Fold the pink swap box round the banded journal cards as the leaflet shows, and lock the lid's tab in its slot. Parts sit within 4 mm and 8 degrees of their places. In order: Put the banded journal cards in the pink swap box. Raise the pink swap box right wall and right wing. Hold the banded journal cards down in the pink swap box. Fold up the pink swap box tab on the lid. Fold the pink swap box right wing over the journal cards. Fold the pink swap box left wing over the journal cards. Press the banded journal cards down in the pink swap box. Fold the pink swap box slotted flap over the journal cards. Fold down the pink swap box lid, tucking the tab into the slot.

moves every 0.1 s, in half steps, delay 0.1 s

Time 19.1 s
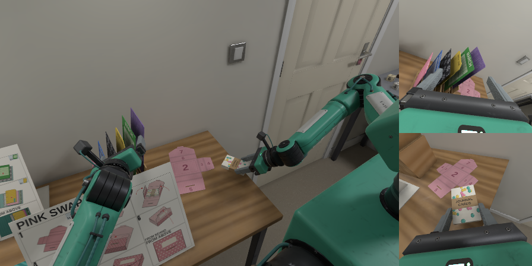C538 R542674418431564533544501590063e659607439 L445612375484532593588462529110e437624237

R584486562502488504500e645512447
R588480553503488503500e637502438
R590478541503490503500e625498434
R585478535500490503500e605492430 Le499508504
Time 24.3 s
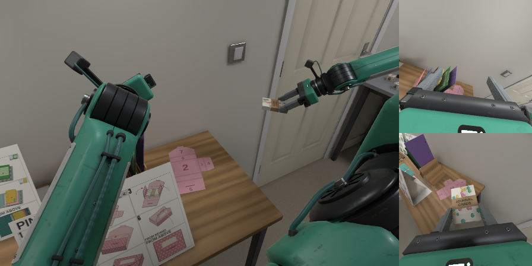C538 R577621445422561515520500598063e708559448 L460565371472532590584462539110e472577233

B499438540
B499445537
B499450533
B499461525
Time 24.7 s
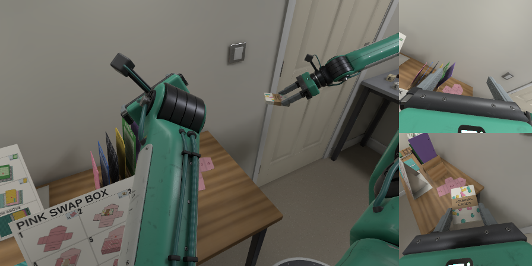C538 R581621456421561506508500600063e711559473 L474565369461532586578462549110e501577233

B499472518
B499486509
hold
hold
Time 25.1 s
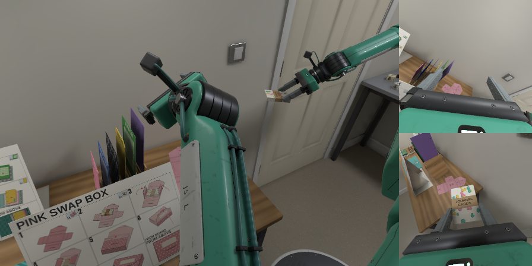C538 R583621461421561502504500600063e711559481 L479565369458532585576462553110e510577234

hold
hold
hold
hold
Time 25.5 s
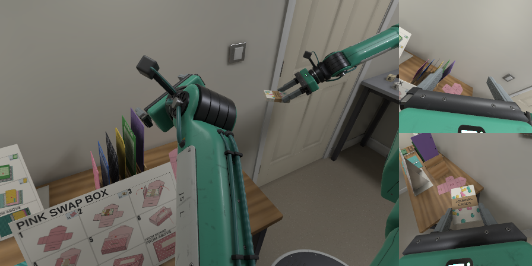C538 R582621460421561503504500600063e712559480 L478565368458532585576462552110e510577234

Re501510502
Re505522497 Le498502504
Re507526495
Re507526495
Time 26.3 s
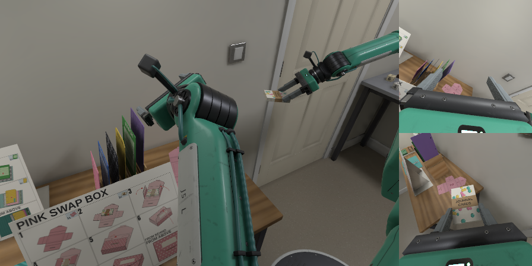C538 R582621460421561503504500600063e714567479 L479565369458532585576462552110e510577234

Re504526495
Re504526495
Re504526495
hold
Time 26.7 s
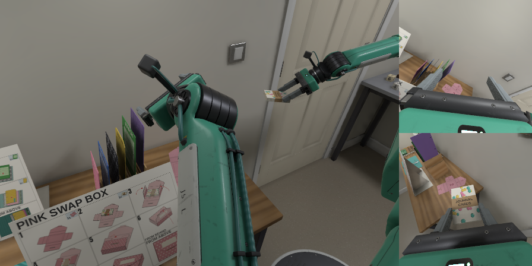C538 R582621460421561503504500600063e716573478 L478565369458532585576462552110e510577234

Re504524495
Re503530493
R503500498e502532492
Re500528493
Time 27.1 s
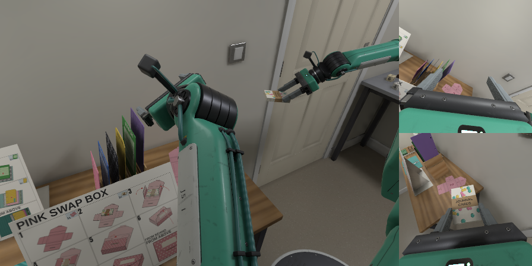C538 R582621460421561503504501600063e717578476 L478565369458532585576462552110e510577234

Re499532491
Re499532491
Re498534490
Re501540487
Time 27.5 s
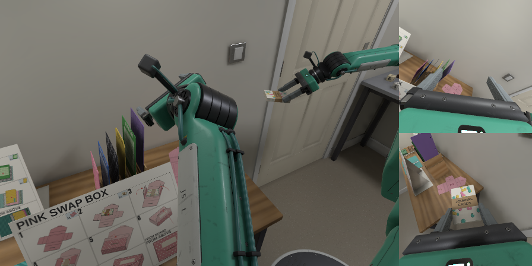C538 R582621460421561503504500600063e718584474 L478565369458532585576462552110e510577234

Re500544486
R501498497e495546486
R501498497e496538488
R502498499502500499500e495522493
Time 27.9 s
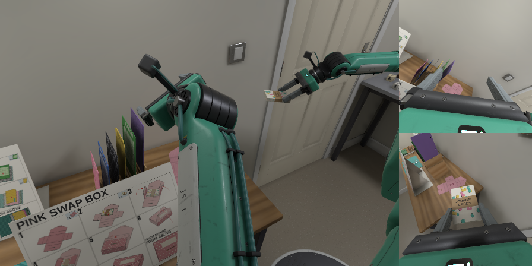C538 R582621460421561503504501600063e718593471 L478565369458532585576462552110e510577234

R502498499
hold
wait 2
L502498499
L498496501503500501500
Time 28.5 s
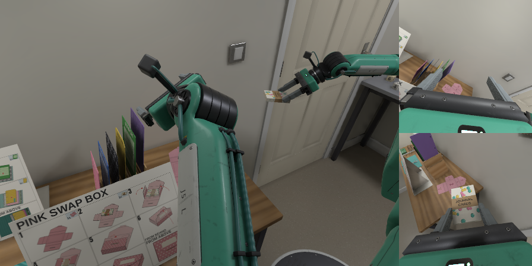C538 R582621460421562503504500600063e717594471 L478565369458532585576462552110e510577234

L493490505507500503500
L486484507511498505500
L481478511515498507500e493520515
L477474516521498510500e495522513
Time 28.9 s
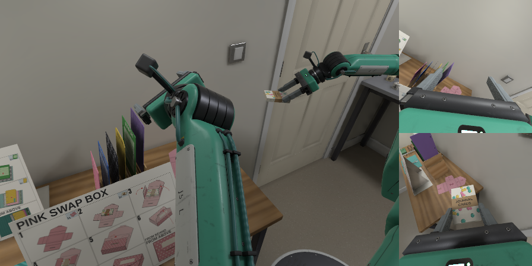C538 R582621460421562503504500600063e717594471 L476563370456526586577461551110e509580236

L475468520525498512500e492526520
L473466524526500513500e489532527
L475464527527502515500e489536530
L479464529530504518500e490540534
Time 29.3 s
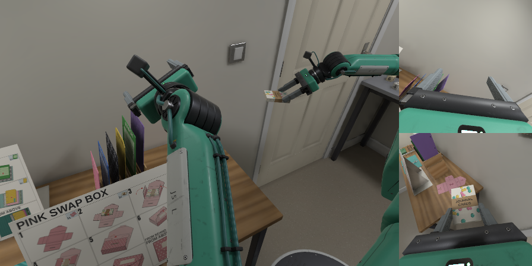C538 R582621460421562503504500600063e717594471 L470556375455506589580459544110e507586241

L487464531529508521500e489542537
L495470535529512524500e490544541
L503474539527516525500e489544547
L516486545524518524500e489544551
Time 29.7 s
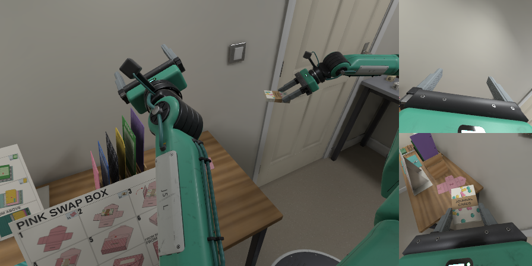C538 R582621460421562503504500600063e718594471 L467549383462480590589464529110e505594249

L531498552519522528500e490546556
L544510557513528530500
L557526565507532531500e491542565
L566544571500534532500e492540569
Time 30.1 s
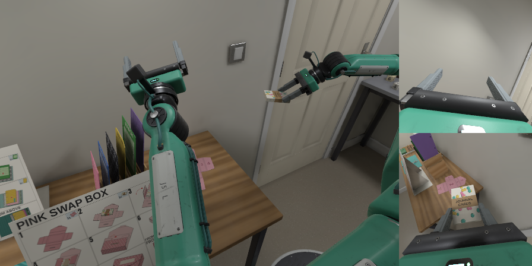C538 R582621460421562503504500600063e718594471 L474550395485463592598481508110e503603261

L576564574493536532500e494536568
L581580575486538532500e495532569
L585596573477540530500e496530571
L586614572470540531500e497526573
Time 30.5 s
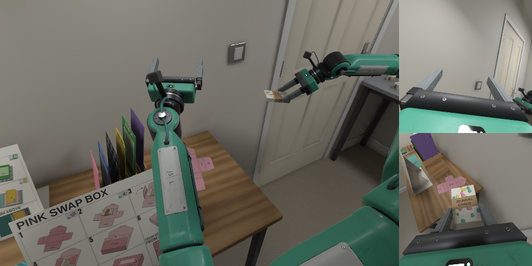C538 R582621460421562503504500600063e718594471 L490566411519470593598505481110e502611276

L582624565463536531500e499520572
L576632557457532530500e500518570
L566636546455530529500e502516569
L558638538452526529500e504512568
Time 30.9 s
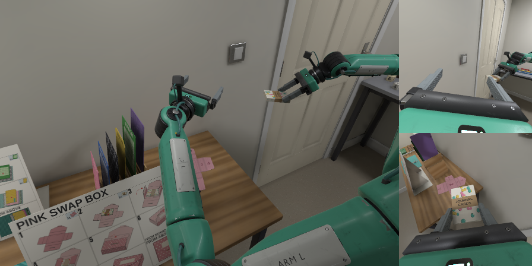C538 R582621460421562503504500600063e718594471 L507593425547503588587516453110e503616291

L547634528451522527500e504508565
L537626518451518527500e505506563
L526616509451514527500e505504560
L515604504455510526500e507502556
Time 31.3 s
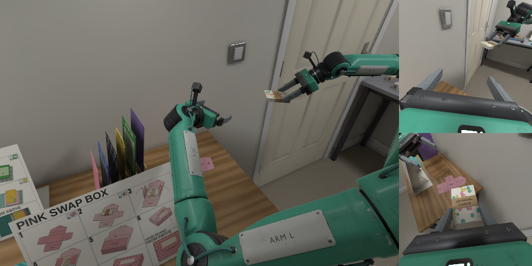C538 R582621460421562503504500600063e718594471 L517622432555543571575512435110e504618304

L507590500458508524500e508500550
L503576493463504523500e508500546
L499562491468502520500e506500537
L496548491474500518500e507500534
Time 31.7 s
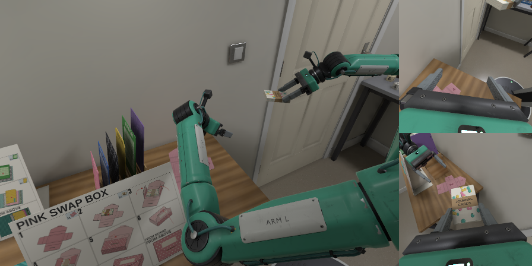C538 R582621460421562503504500600063e718594471 L518641432548571552570504429110e506618313

L494536492479500515500e504498531
L495526493484500511500e503498522
L497516495489500508500e503498518
L499506496
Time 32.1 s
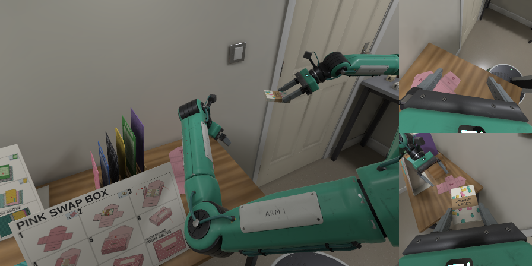C538 R582621460421562503504500600063e718594471 L517649431541582540570500429110e507618317

hold
hold
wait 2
L501498494
hold
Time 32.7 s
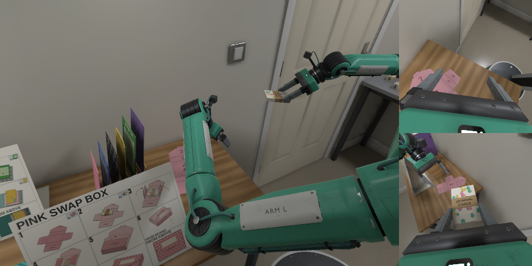C538 R582621460421562503504500600063e718594471 L517650431540583539570500429110e506618317

hold
hold
L486506497498510504494
L472514498494520509500
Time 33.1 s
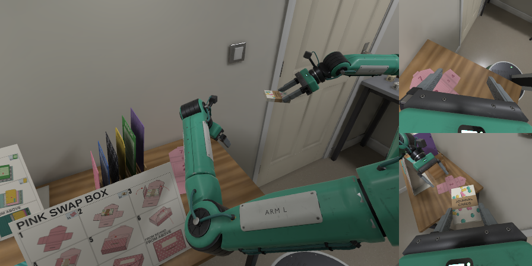C538 R582621460421561503504500600063e718594471 L517650430540583539570500428110e506618318

L461520500494526512500
L458524502494528512500
L455526502493530515500
L454524500493530515500
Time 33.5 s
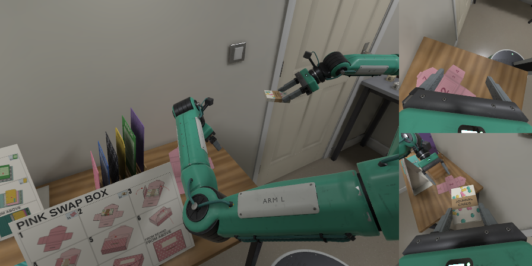C538 R582621460421562503504500600063e718594471 L508655431539588527554501416104e505612326

L456524499493530515500
L454526500493528515500
L457530501493528515500
L461536500492526513500
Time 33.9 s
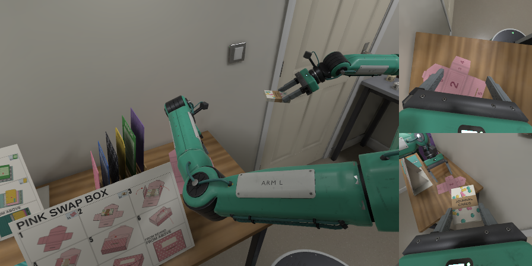C538 R582621460421561503504500600063e718594471 L498661432534593514534501406104e506607336

L476552500494518509500
L490566500499510506500
L501574497
L502566496
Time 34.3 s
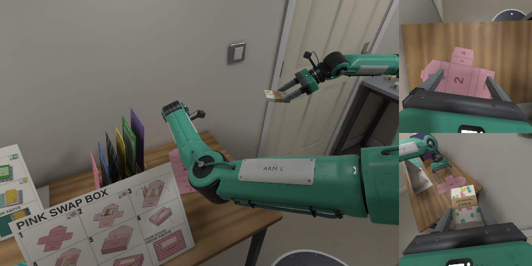C538 R582621460421562503504500600063e718594471 L494674433531595507522500402104e510608342

L503540498499500503500
hold
L502498499
hold
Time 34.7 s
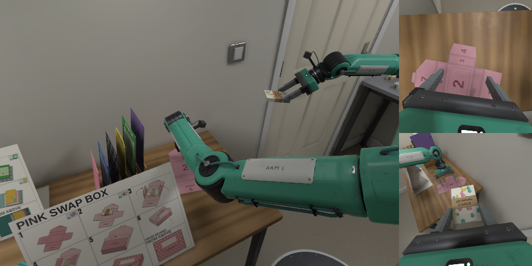C538 R582621460421561503504500600063e718594471 L494681433530595506522500402104e512609344

hold
L511512502499500506500
L521526510497500514500
L530536515495500521500
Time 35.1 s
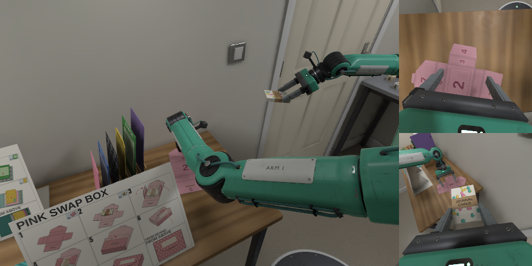C538 R582621460421562503504500600063e718594471 L496684434525597505522500402104e513610345

L530538518494500523500
L527538515496500522500
L522536511498500518500
L516530506499500513500
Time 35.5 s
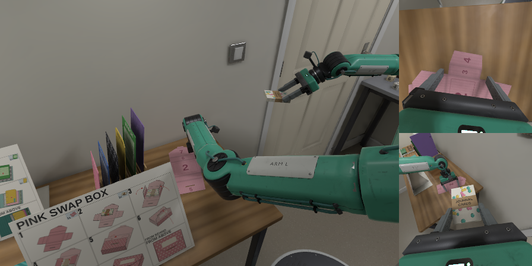C538 R582621460421561503504500600063e718594471 L502693438510600502522500402104e518613349

L508520502499500506500
L502508499499500503500
hold
hold
